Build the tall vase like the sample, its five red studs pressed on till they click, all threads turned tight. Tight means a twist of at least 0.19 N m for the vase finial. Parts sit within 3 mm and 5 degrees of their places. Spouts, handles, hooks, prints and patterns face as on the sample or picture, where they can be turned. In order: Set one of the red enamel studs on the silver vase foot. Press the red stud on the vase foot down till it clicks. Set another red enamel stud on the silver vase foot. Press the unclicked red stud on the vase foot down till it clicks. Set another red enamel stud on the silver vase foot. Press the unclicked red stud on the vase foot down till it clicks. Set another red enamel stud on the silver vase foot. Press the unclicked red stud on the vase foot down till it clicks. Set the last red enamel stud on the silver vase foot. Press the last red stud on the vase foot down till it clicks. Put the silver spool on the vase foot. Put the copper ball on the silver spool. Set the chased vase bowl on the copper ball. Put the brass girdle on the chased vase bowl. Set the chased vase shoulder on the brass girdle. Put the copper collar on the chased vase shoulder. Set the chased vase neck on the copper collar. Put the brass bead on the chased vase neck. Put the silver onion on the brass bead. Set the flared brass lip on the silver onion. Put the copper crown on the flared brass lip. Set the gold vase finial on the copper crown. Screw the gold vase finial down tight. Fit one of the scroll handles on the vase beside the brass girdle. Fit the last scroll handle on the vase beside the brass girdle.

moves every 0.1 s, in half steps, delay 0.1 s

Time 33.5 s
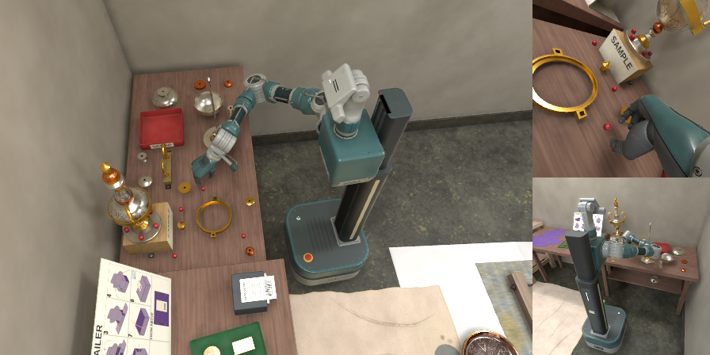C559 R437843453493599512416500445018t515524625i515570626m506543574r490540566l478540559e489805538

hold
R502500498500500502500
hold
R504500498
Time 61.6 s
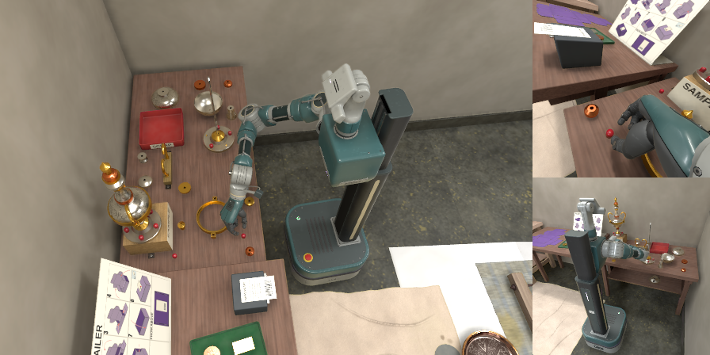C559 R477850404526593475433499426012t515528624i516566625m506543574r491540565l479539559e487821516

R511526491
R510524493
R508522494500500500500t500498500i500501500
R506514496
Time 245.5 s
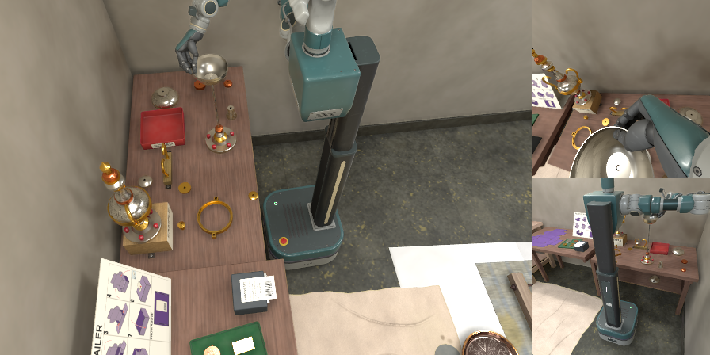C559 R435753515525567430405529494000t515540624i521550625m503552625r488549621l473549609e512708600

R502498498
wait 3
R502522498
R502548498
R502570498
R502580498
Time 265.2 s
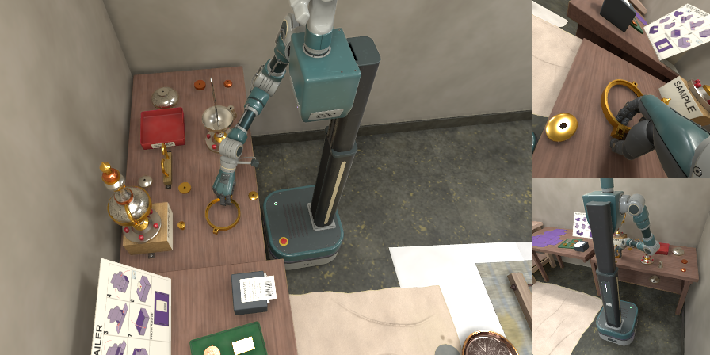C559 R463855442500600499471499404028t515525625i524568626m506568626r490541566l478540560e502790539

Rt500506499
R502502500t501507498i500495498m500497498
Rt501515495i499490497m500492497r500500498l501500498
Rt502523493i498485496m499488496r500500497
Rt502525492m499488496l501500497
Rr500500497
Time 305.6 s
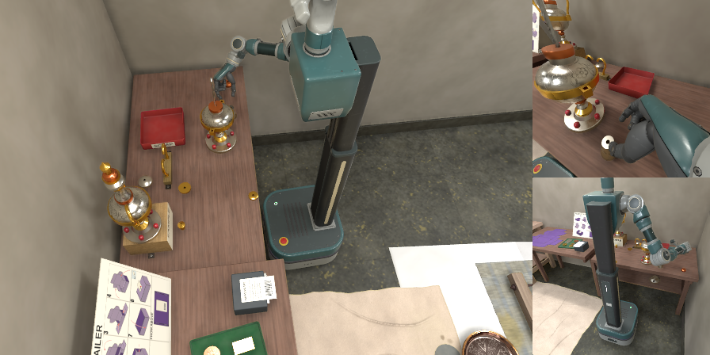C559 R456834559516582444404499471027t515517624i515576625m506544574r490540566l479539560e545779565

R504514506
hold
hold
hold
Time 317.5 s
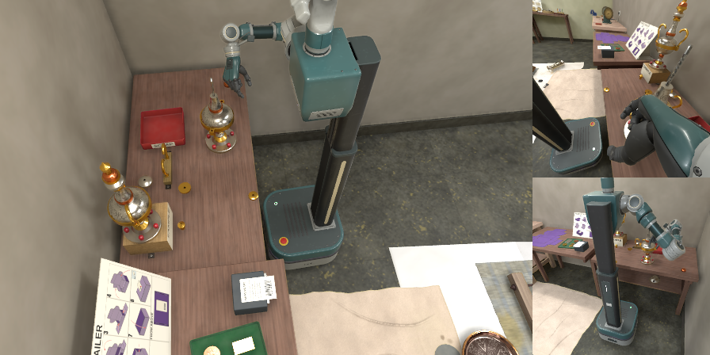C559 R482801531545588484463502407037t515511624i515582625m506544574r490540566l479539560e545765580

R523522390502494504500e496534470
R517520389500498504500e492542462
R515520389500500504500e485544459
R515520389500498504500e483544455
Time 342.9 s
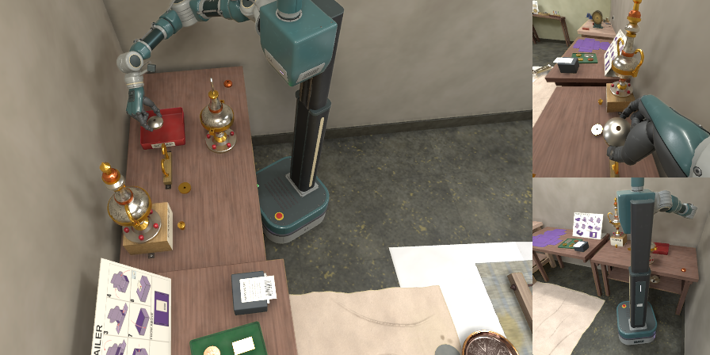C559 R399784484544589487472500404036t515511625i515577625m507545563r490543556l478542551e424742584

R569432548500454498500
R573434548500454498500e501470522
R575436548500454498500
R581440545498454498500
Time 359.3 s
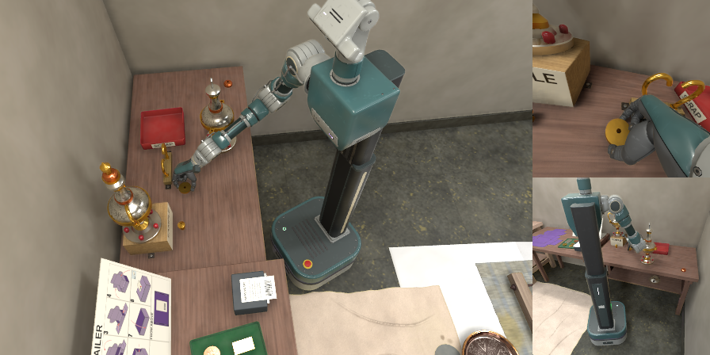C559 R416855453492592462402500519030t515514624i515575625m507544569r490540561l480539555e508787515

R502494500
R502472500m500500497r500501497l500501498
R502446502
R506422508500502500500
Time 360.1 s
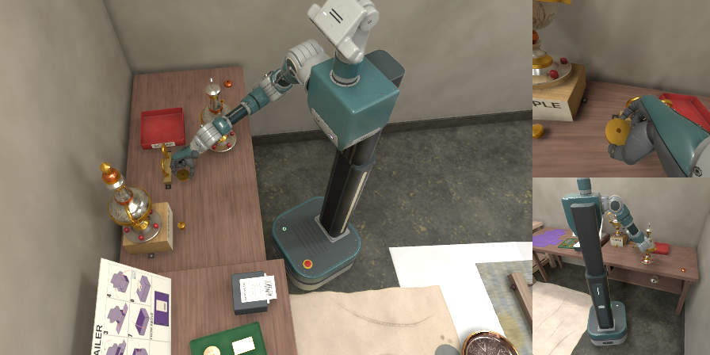C559 R419828458490592463403499525030t515515624i516575625m507545563r490542557l478541552e509781527

R520392529500508500500
R520392531500508500500e493464545
R520394533
R516396537
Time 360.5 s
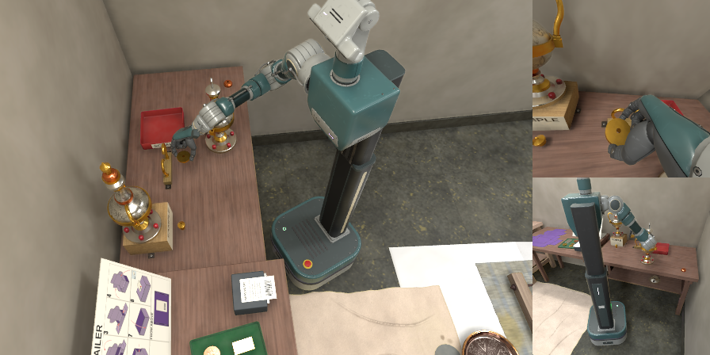C559 R422808464488592464405499530031t515515624i516575625m507545563r490542556l478542551e509777534

R515398545500498498500
R513402555500490498500
R512408563500482500500
R508416572500474500500
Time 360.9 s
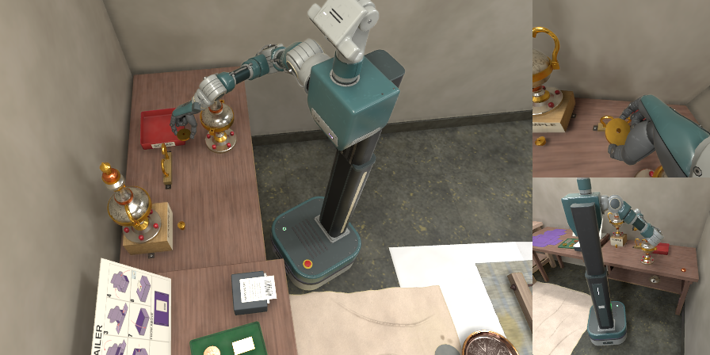C559 R425787475490592463403500525031t515515624i516575625m507545563r490542556l478542551e508766544

R505426580500466500500
R501436588500458500500
R502444594500454500500
R510446596500454502500
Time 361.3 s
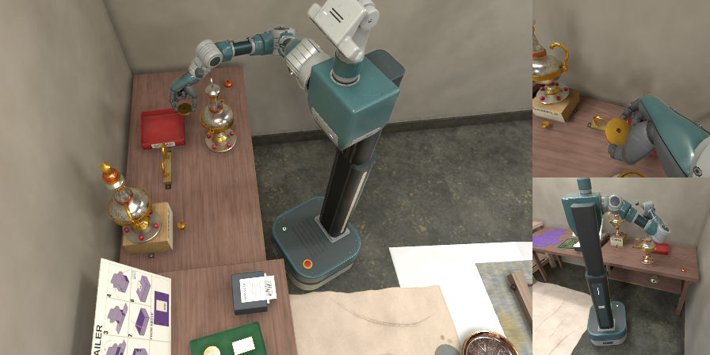C559 R426773493501593462400500499031t515515624i516575625m507545563r490542556l478542551e515754555

R520450595498460502500
R534452592498468500500
R546456589500478500500
R559460583502488500500
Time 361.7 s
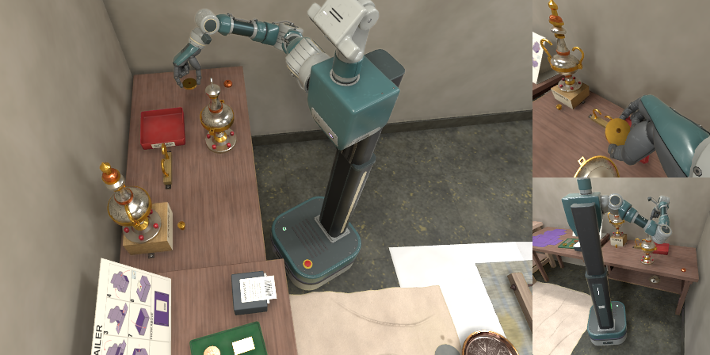C559 R431763513510592463404499473031t515515624i516575625m507545563r490542556l478542551e521752557

R565466574
R558472557
R542480539e528500500
R523490519
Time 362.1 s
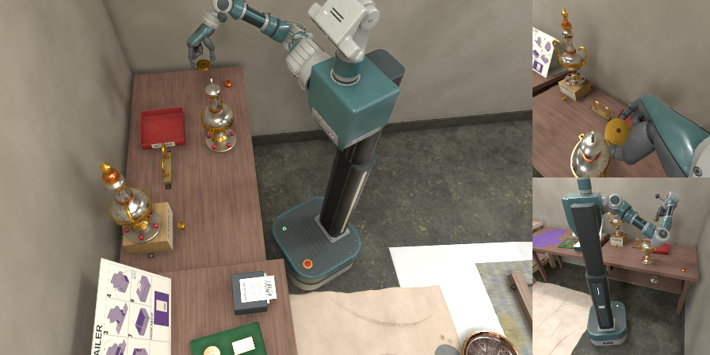C559 R443756528511592463405499470031t515515624i516575625m507545563r490542556l478542551e530754557

hold
hold
hold
hold
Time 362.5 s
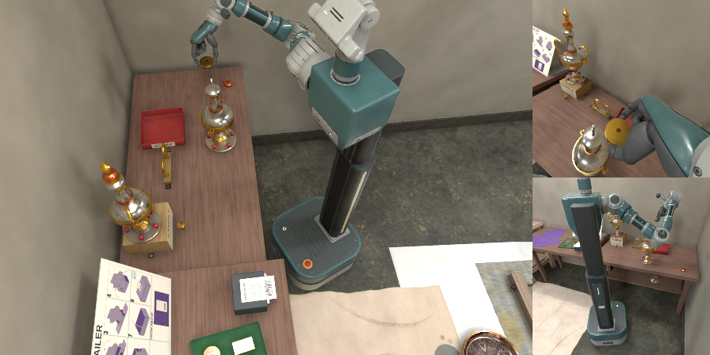C559 R445755530511592464405500470031t515515624i516575625m507545563r490542556l478542551e532754557

R502500498
hold
hold
Rt502518497i501482496r500501500
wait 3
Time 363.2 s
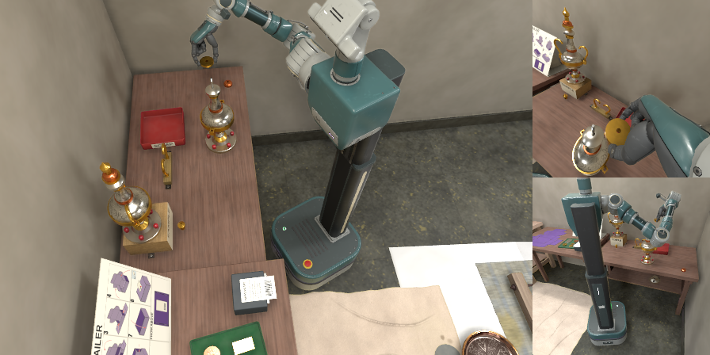C559 R445756530511593464405500470031t515515624i515575625m507545563r490543556l478542551e532754557

hold
R500500496
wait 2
R500498498
hold
R503500488
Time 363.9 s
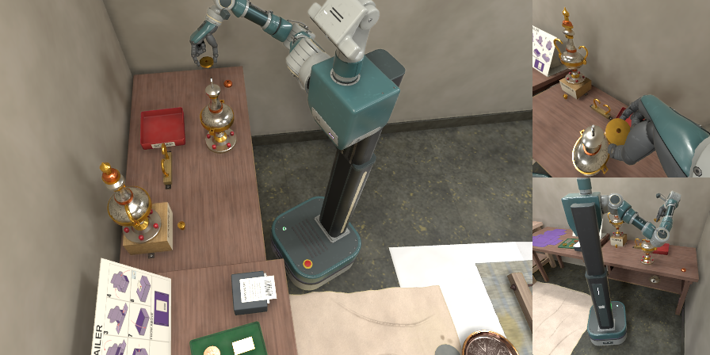C559 R445756530511593464405500470031t515515624i515575625m507545563r490543556l478542551e532754557

R510502469500502502500
R515504453
R517504445
R515506451500500502500
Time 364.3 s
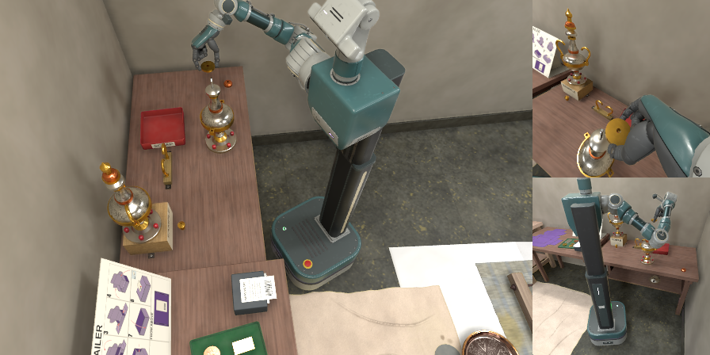C559 R447756522510593464404499471031t515515624i515575625m507545563r490543556l478542551e534756556

R512508463
R507512478
R503516490
R502514496
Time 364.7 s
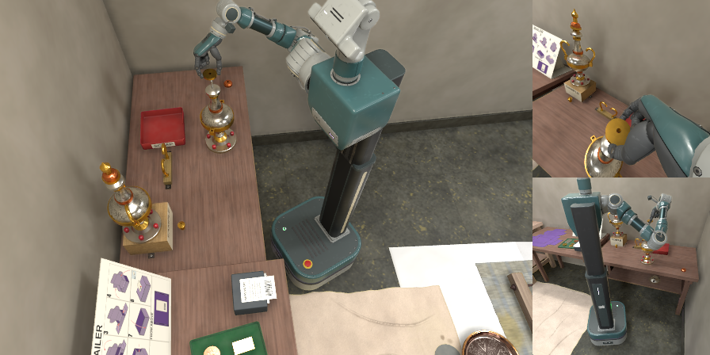C559 R449759516509593464404498471031t515515624i515575625m507545563r490543556l478542551e535758555

Rt500518497
hold
hold
hold
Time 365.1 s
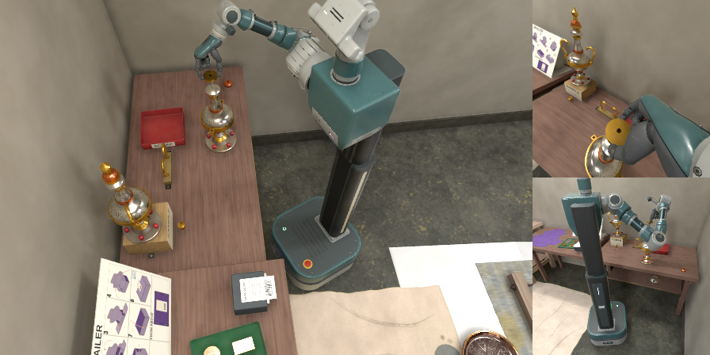C559 R449760516509593464404498471031t515515624i515575625m507545563r490543556l478542551e536758554

hold
R502520498
R502540498
R500546498
R500540498
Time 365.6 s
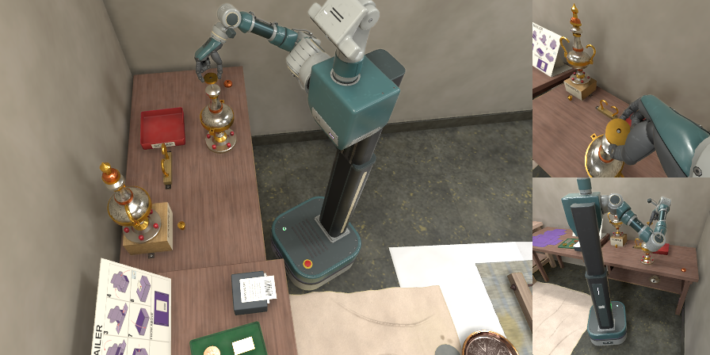C559 R449765516510593464404498471031t515514624i515575625m507545563r490543556l478542551e539761552

R500530498
R500522498
hold
hold
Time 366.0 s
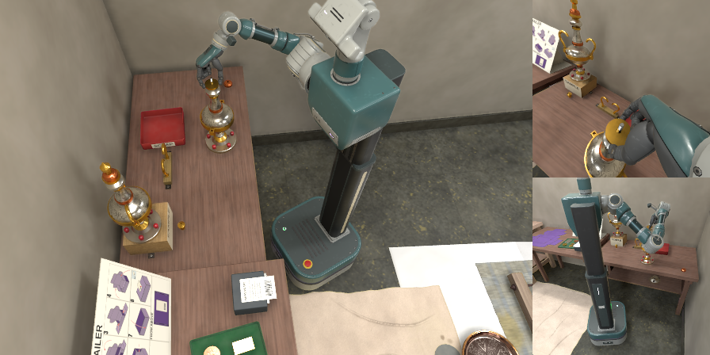C559 R449771516509593463404498471031t515514624i515574625m507545563r490543556l478542551e541762551

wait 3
Rt500509499i501491499
Rt500499500i500499500
Ri500501500
Rt500499500i500502500
R502502496t500499500i500502500
Rt500498500i500503500
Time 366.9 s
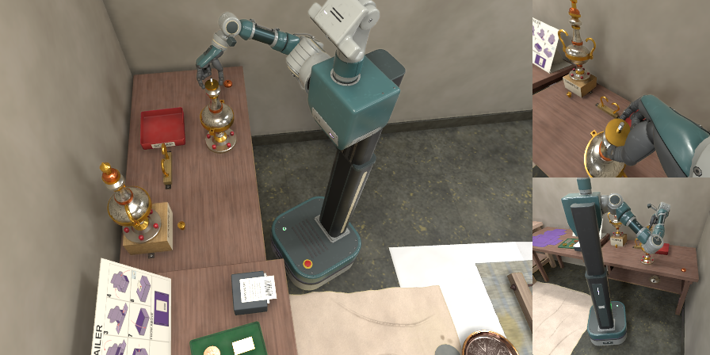C559 R449771516510593464404498471034t515512624i514577625m507545563r490543556l478542551e541762551

Rt500492500i500509500m500499504r500498503l500499503
Rt500494500i500509500m500498507r500497504
Rt500497500m500498507r500498506l501498506
Rm500499507r500499503l500499503
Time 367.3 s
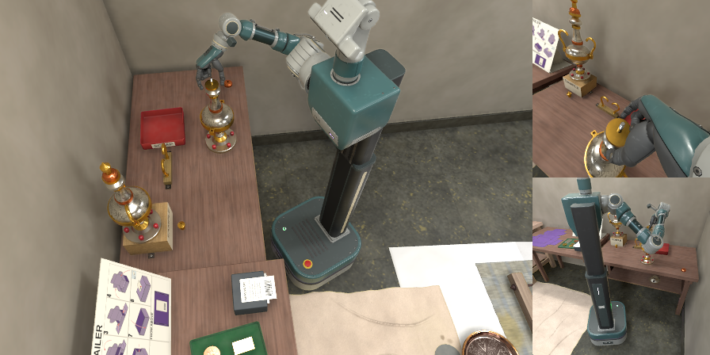C559 R449772516509593464404498471044t515506624i514586625m507543569r490540560l478541554e541762551

R497494510m500500505r500500502l500500503
R490484533r500500502l500500502
R485478545
R485478547r500500502
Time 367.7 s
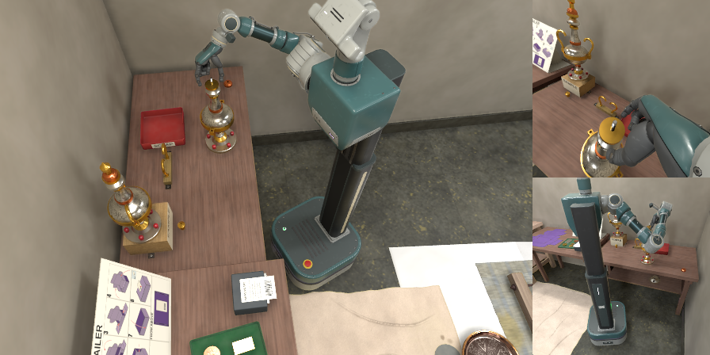C559 R448770521509593463404498471043t515507624i514586625m506543574r490540563l478540557e540762551

R490484535r500500502l501500501
R495492514r500500502
Rr500500502
Rl500499501
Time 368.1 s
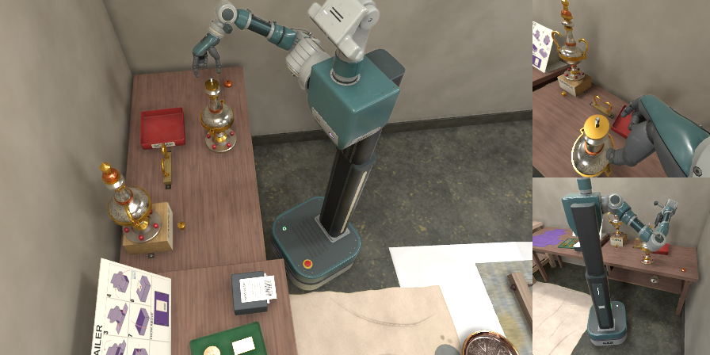C559 R445767527510593464404498471043t515507624i514586625m506543574r490540565l479540559e537759553

Rm500500501
R502500498i501502500
Rt500496501i503506501m499501512
Rt500489501i505513501m498515535
Rt500484499i506515499m499537547
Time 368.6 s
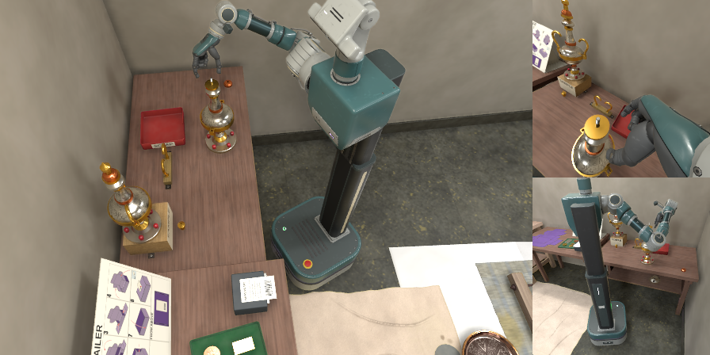C559 R446767527510593464404498471048t515504625i516591626m506543581r490540566l479539560e537759553

Rt500486498i507512498m501558538
Rm502543518
Rm501528502
Rm500512499
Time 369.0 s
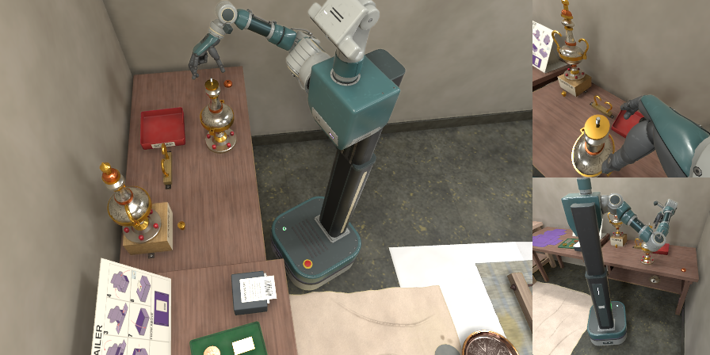C559 R446767527510593464404498471096t515488623i524605625m506597627r490540566l479539560e537759553

hold
R502508508500504500500t500505501i500494501m500493500e508498502
R503524524504510502500t500510501i500488501m500489499
R505544544506516502500t500513501i500488501m500489500
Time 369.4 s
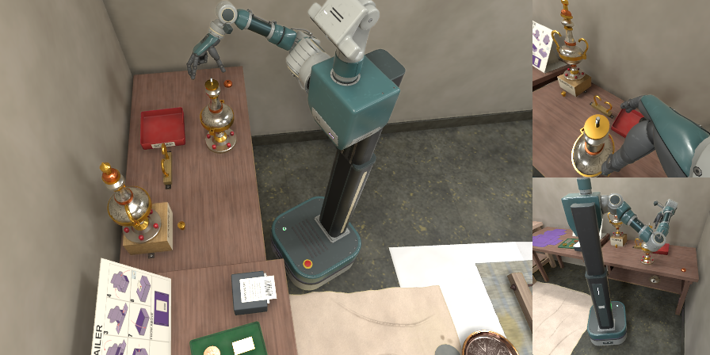C559 R446769529509593464404498473096t515491624i524602625m506601626r490540566l479539560e539760553

R508562560510520501500t500513500i500489500m500490500
R508574570512524501500t500512500i500490500m500489500
R510578573512526501500t500504501i500498500m500497500
R509580576512526501500t500503500i500500499m500499500
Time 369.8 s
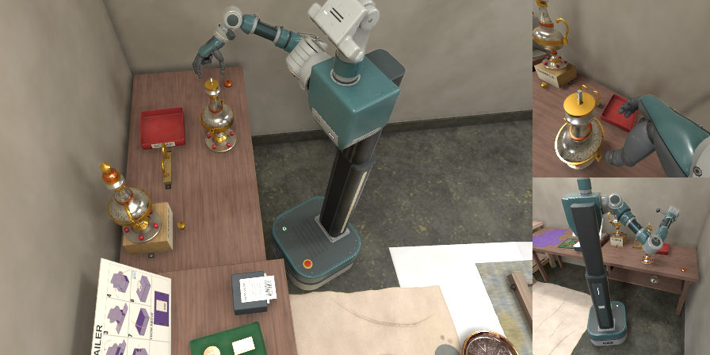C559 R447780540503595468401499485069t515505624i524588626m506589625r490540566l479539560e545762550

R509580576512526501500t500499500i500501500m501500500
R509578576512526499500t500506500i500497500m500496500r500500499l500500499
R509578576514528499500t500500499m500498500r499500500l501500500
R507578576514528499500t500501500i500499500
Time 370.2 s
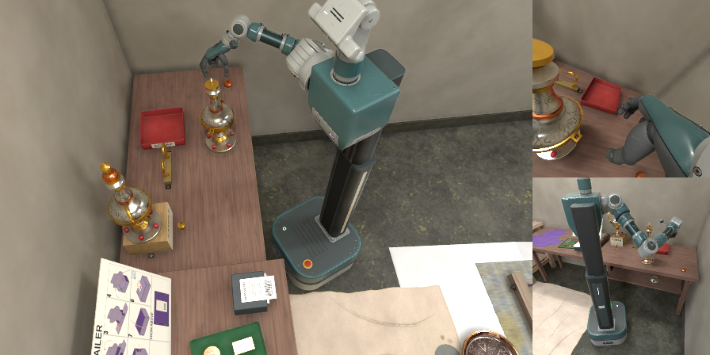C559 R449800559498597477400499507062t515509625i524587626m506586625r490540566l478539559e551768544

R506578574512526497500t500507500i499496500m500496500r500500499l500500499
R507578576512526497500t500502500i500499500m500499500r501500500l500500501
R505580576514526497500t500507500i500497500m500496500r500500499l500500499
R505580576514528495500t500496500i500501500m500501500r500500501l500500501
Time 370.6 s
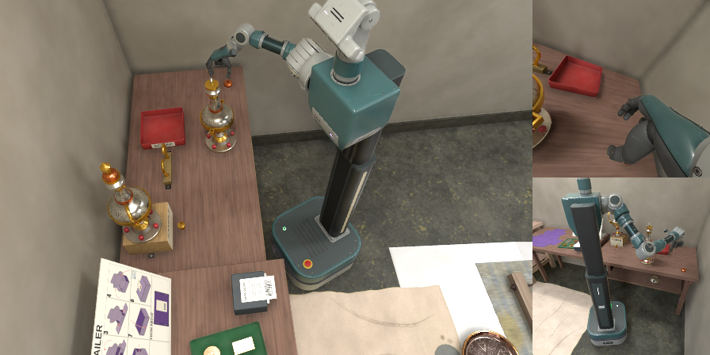C559 R450817576496599486403500526056t515513625i524584626m506584626r490540565l479539559e549771541

R504578574512528495500
R504576574512526495500i500501500
R504572572512526495500
R504562562510522495500
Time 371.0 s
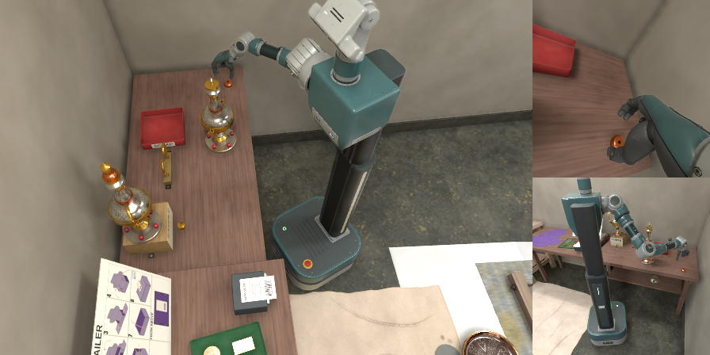C559 R451834593498600494410501544060t515510625i524585626m506584625r490540566l478539560e541774540

R503546546508516496500
R502526526506510498500
R499508510504506500500
R500500500
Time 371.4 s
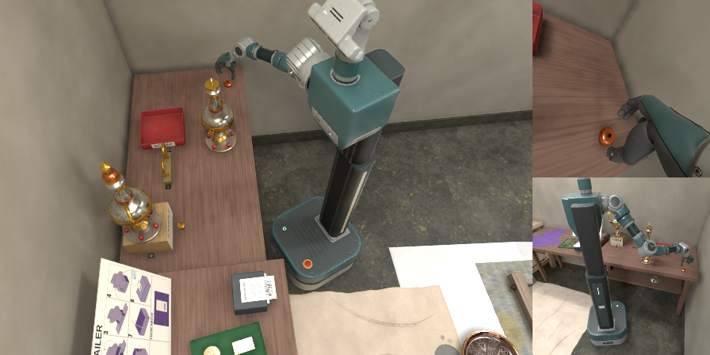C559 R452843602500600499416501554060t515509625i524584626m506584625r490540566l478539560e536774540

hold
hold
hold
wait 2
R502522498t500501500m500499500
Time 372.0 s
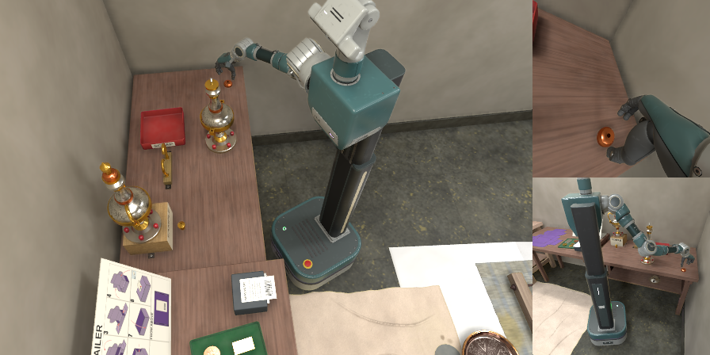C559 R452843602500600499416500554060t515509625i524584626m506584625r490540566l478539560e536775540

R502544498500502500500t500505500i500498500m500497500r500500499l501500499
R502552498t500502500m500498500r499500500l501500500
R502544498502502500500t500503500m500498500r500500499
R502536498t500508499i500496500m500495499r500500499l500500499
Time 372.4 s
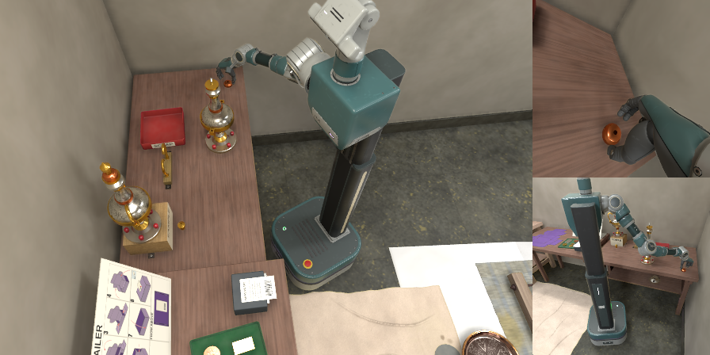C559 R452853602500600499417501555055t515512625i524583626m506582626r490540566l479539560e531776539

R502526498t500501500i500499500m500499500r501500500l500501500
R502514498t500498500i500499500r500500501l500500501
Rt500496500l500500501
Rt500496500
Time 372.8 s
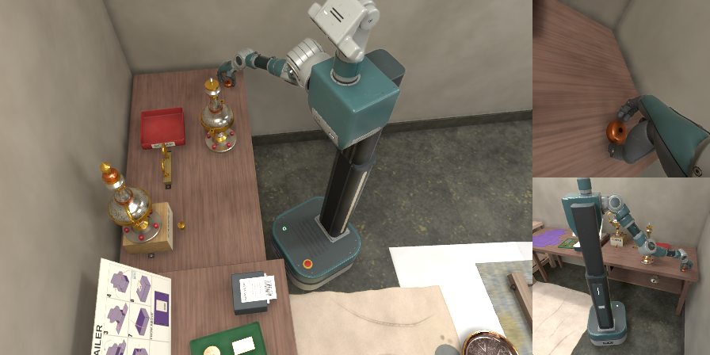C559 R452857602500600500417500555051t515514624i524581626m506580625r490540566l479539560e529776538

Rt500502500i500497500m500497500
Rt500505500i500495500m500495500
hold
Ri500495500m500495500
Rt500505500i500494500m500495500
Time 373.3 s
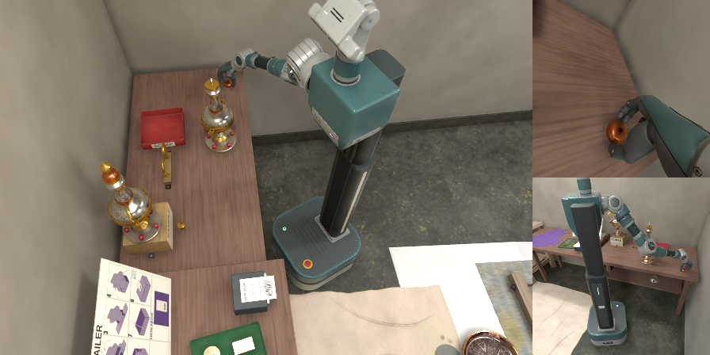C559 R452857602500600500417500555046t515516624i524578626m506576625r490540566l478539560e529776538

Rm500495500
Rt500504500i500494500m500495500
Rt501500500i500494500m500501500
Ri500494500m500501500
Ri500493500
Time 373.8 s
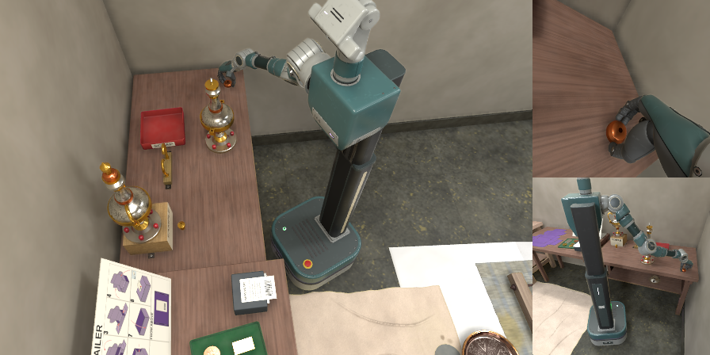C559 R452857603500600500417500555041t515516625i524571626m506573626r490540566l478539560e529776538

Rt500506499i499497499m500497499l500500499
Rt500512498i499495498m500494498r500500497l500500498
Rt501517497i499493498m500492498l501500497
Ri499491498r500500497
Rr500500497l501501497
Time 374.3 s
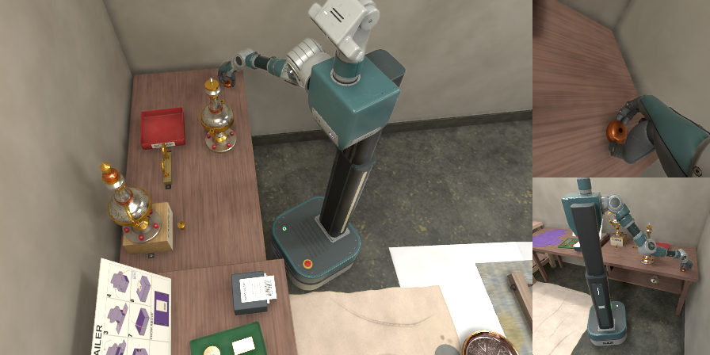C559 R452857602500600500417500555038t515518624i524571625m506571625r490540563l479539557e529776538

Rr500500497
Rr500500497l501500498
Rr500500497l500500498
hold
R504498496r500501497l500500498
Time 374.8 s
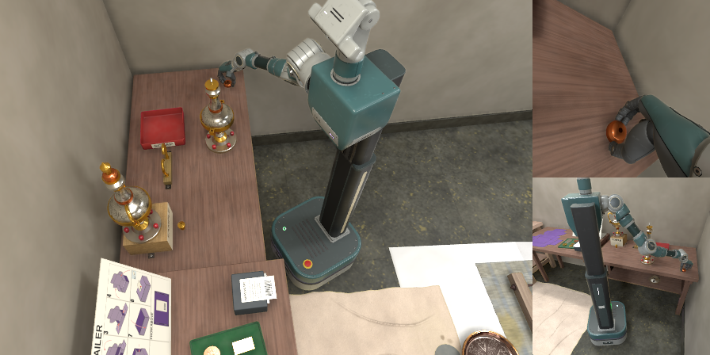C559 R452857602500600500417500555038t515518624i524571625m506571625r490540559l479540554e529776538

R502476494
R502448492500496500500l500501498
R497422478500488500500
R496412460500480500500r500501499
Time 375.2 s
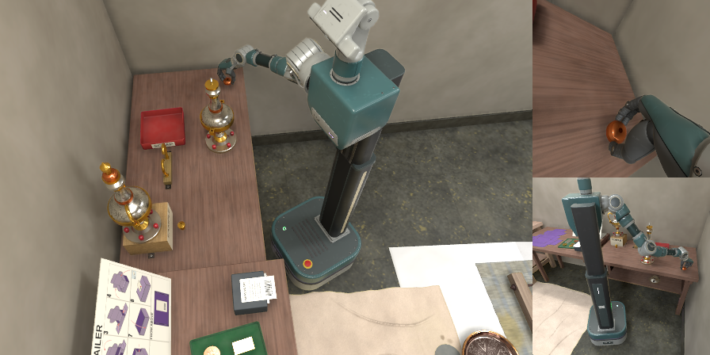C559 R452850602500600500415500553038t515518624i524570625m506571625r490541557l478540552e532776539

R490410442500470500500
R488410431500462500500
R487414423498456500500r499501499l500501499
R487414421498456500500
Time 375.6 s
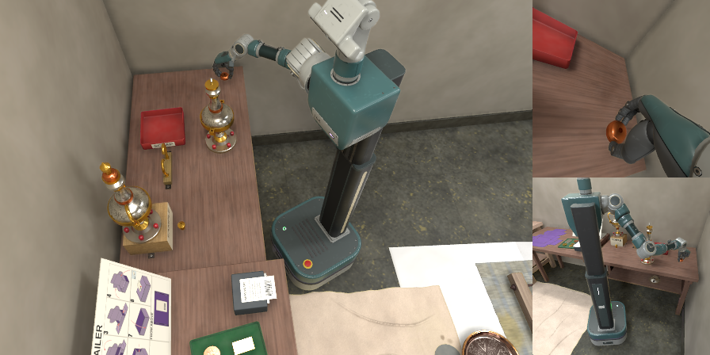C559 R451831589500600500405500533038t515518624i524570625m506571625r490542557l478541551e544772541

R485414421498456500500
R485414419498456500500
R485414421500456500500
R485412421500456500500
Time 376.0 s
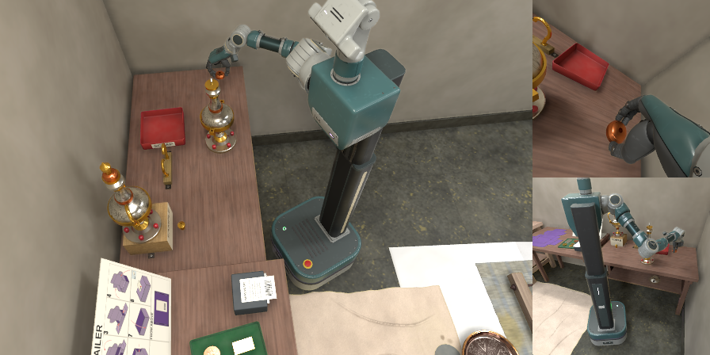C559 R448811571500600500400500497038t515518624i524570625m506571625r490542556l478542551e550764547

R485412421498456500500
R485414421498456500500
R485414421498456500500
R485412421498456500500
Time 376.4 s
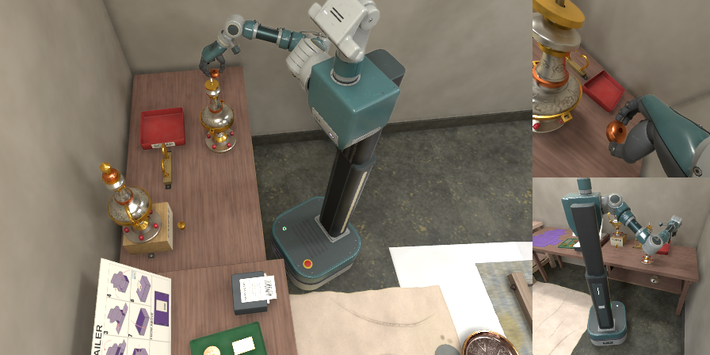C559 R445795557500600500405500470038t515518624i524570625m506571625r490542556l478542551e548759552

R485412421498456500500
R485414421500456500500
R485414421500456500500
R487414423498458500500
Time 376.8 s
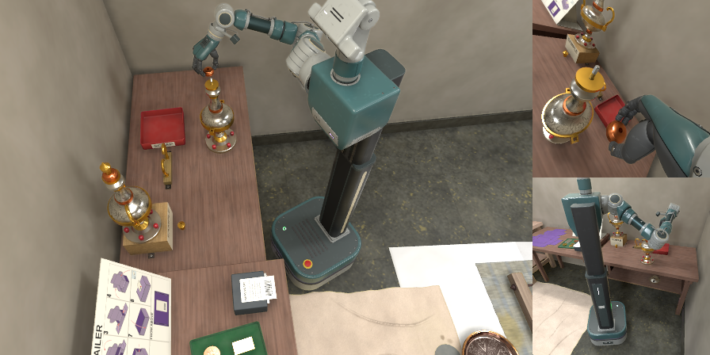C559 R442777541500600500419500441038t515518624i524570625m506571625r490542556l478542551e540753557

R488418427498460500500
R488426433500462500500
R491442446500470500500
R496460462500480500500
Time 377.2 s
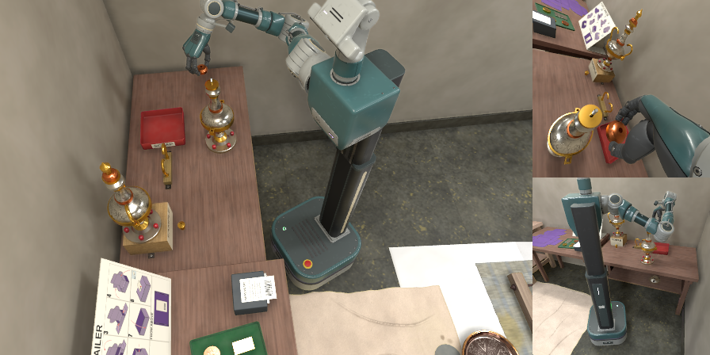C559 R439759525499600500441500419038t515518624i524570625m506571625r490542556l478542551e523745561

R499478480
R502492492498498500500
hold
hold
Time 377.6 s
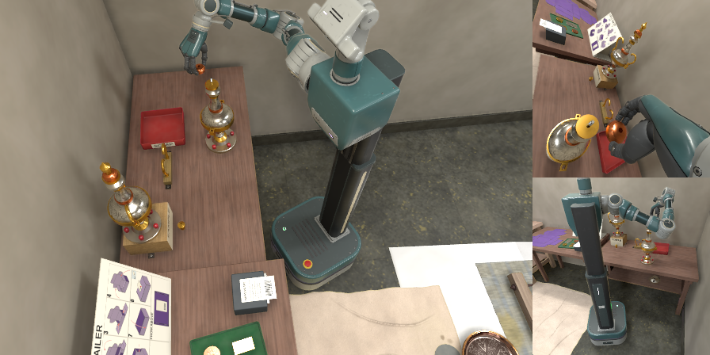C559 R439756523499600499445499417038t515518624i524570625m506571625r490542556l478542551e521744561

hold
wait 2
R517502489
R533504478
R544504471502500502500e532510498
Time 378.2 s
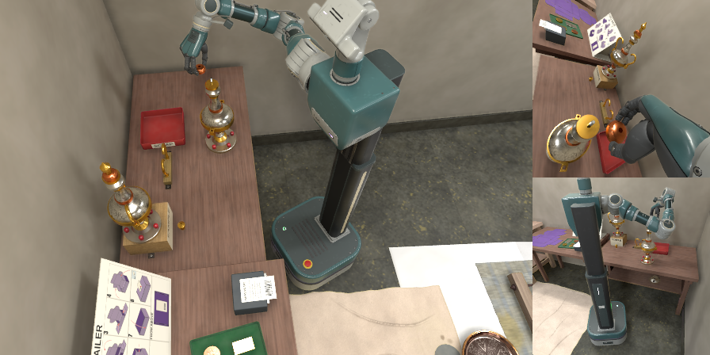C559 R440757522500600499444499417038t515518624i524570625m506571625r490542556l478542551e522744561

R544506471
R535508478
R521510487
R510514493
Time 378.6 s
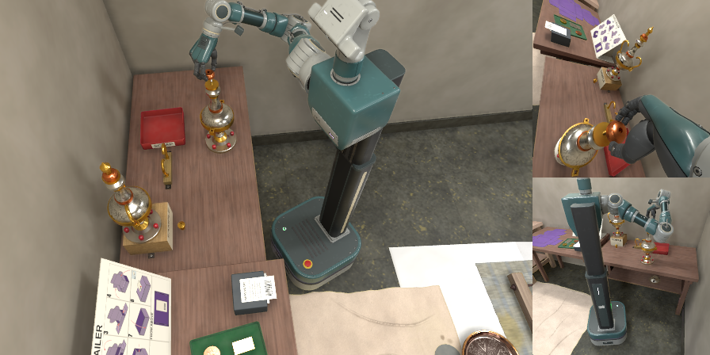C559 R449759517498600500444499417038t515518624i524570625m506571625r490542556l478542551e529748560

R504514496
R502508498
hold
R500500498
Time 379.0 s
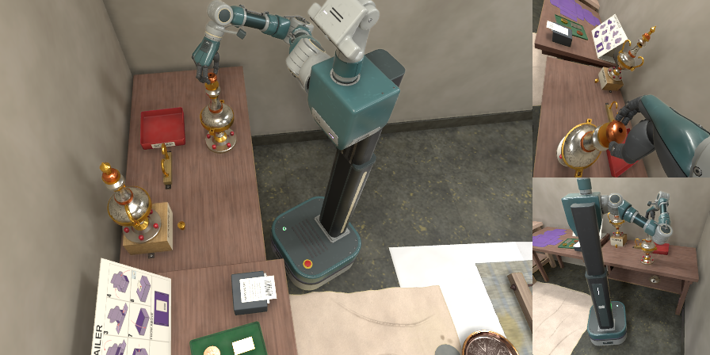C559 R450761516499600500444499417038t515518624i524570625m506571625r490542556l478542551e531748560

hold
hold
hold
R502512498
R502524498
